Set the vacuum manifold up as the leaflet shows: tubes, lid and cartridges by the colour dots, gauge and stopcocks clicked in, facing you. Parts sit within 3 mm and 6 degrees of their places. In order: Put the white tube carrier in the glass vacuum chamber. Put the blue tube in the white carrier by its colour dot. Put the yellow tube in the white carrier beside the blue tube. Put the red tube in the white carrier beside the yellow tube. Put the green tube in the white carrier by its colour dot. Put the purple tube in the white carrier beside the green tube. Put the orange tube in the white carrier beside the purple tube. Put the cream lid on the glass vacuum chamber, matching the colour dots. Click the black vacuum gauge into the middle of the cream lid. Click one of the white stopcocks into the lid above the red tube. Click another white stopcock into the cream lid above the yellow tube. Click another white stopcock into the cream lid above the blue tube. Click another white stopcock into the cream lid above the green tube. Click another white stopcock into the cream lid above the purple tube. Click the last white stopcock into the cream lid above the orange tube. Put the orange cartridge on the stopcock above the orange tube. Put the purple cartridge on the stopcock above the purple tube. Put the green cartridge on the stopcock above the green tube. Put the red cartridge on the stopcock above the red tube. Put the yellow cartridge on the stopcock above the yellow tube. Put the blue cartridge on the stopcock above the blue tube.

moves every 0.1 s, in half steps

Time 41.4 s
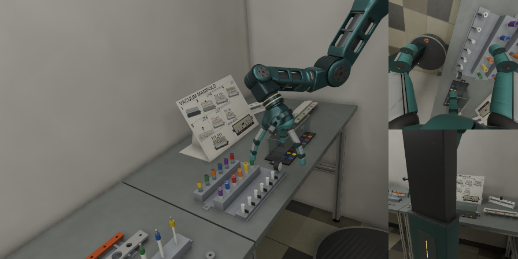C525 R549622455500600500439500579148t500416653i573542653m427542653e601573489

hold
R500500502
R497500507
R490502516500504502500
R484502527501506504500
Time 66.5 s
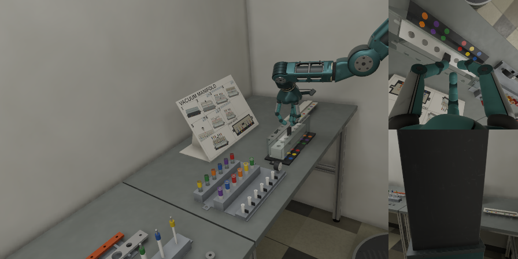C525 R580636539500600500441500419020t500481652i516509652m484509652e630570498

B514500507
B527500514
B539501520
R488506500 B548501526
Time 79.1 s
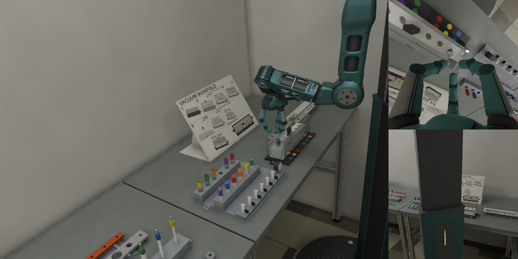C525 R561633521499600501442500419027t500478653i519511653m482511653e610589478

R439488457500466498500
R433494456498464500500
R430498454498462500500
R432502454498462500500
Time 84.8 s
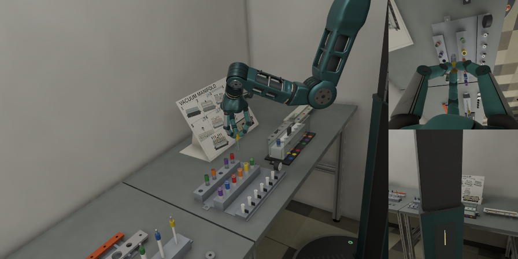C525 R523620497499600500517500401010t500489652i512507652m488507652e588586478

R570496550502536500500
R568496550502536498500
R571498552500536498500
R573498554500536498500
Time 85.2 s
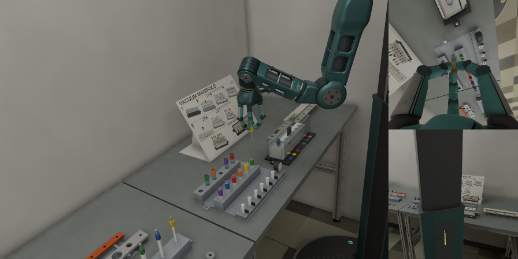C525 R538619507499600500490500400010t500489652i512507652m488507652e597587480

R579498557500536498500
R584500560502534498500
R582502559502534498500
R575504553502536500500
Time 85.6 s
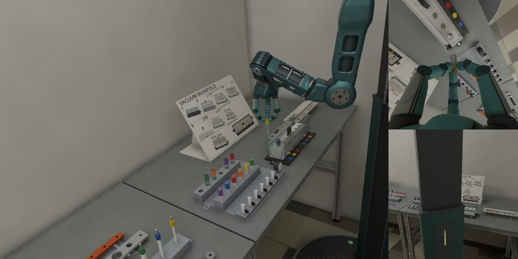C525 R555619519499600500465500406010t500489652i512507652m488507652e605588480

R568508548502536500500m517490489
R561512545500534498500
R545518534500530498500
R530528524502526498500
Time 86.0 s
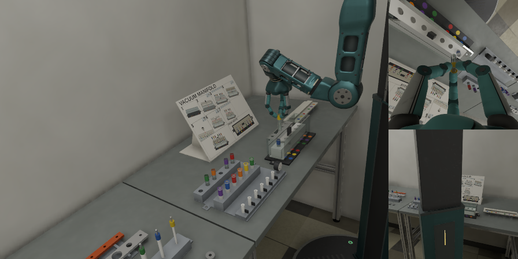C525 R568622528499600499443499418010t500489652i512507652m488507652e609589479

R516544512
R507554505502504500500
R500546500
R500528498
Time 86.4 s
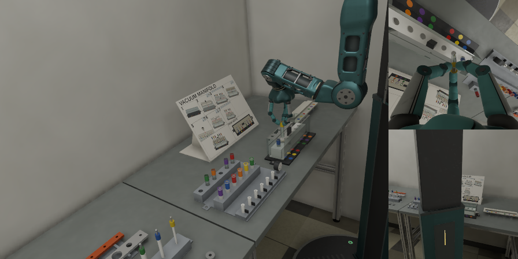C525 R571631530500600500438500422010t500489652i512507652m488507652e611589478

R500514500500500500500
R500508500
hold
hold
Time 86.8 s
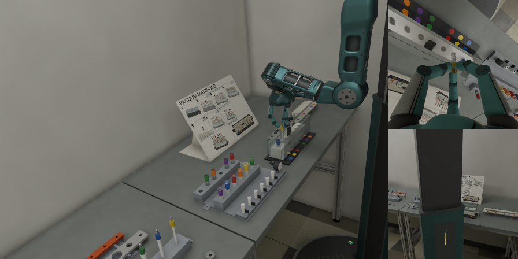C525 R571634530500600500438500422010t500489652i512507652m488507652e612589477

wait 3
R498502500
R498506502
R498508502
R500510500
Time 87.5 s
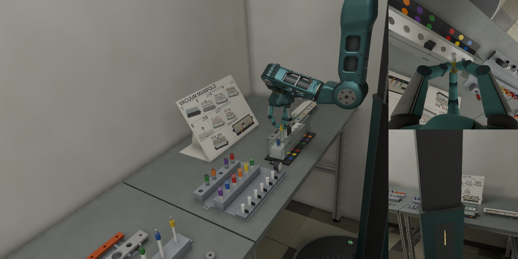C525 R570635530500600500438500422010t500489652i512507652m488507652e612589477

R500510500
R500510500
R500510500500502500500
R502512500
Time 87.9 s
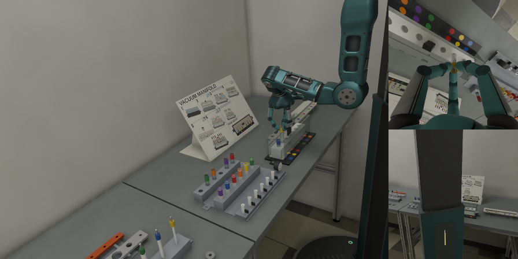C525 R570637530500600500437500422010t500489652i512507652m488507652e612589477

R500512500
R500510500
R500510500
R502510500
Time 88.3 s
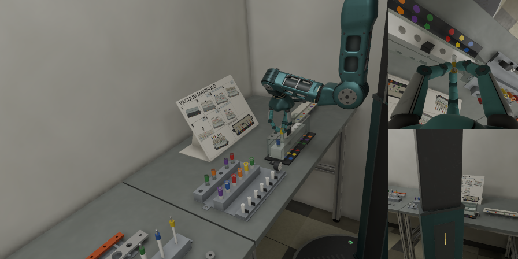C525 R570639530500600500437500422010t500489652i512507652m488507652e612589477

R502510500
R500510500
R500512500t500505497i492496496m509495495
R500512500t500501500i499500500m501500500
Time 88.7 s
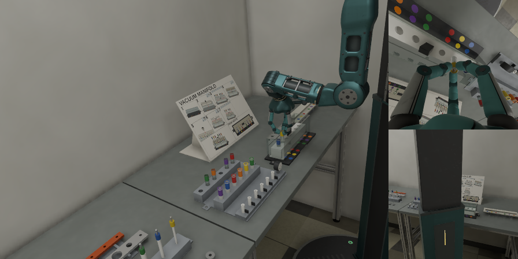C525 R570642530500600500437500422010t500489652i513507652m487507652e612589477

R500508500t500499500i501500500m499500500
Rt500498500i501501500m499501500
R500500500t500498499i502501499m499501499
Rt500497499i502501499m498501499
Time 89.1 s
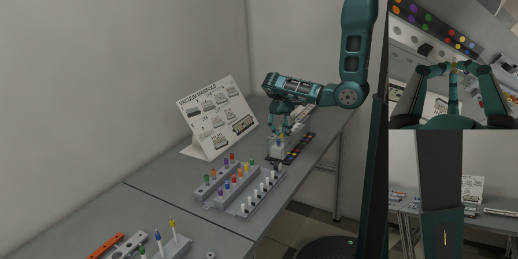C525 R570643530500600500437500422014t500486652i514508652m486508653e612589477

Rt500494500i504502500m496502500
hold
Rt500496501i502501501
hold
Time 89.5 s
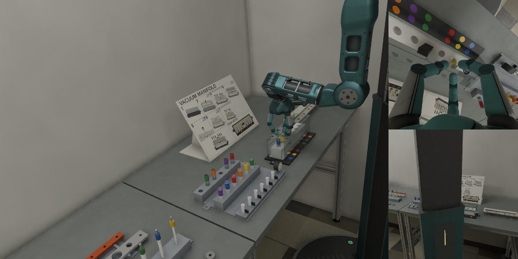C525 R571643530500600500437500422024t500480652i518510652m482510652e612589477

hold
R500488500
R498476498t500498500i501501500m499501500
R493460497500498500500
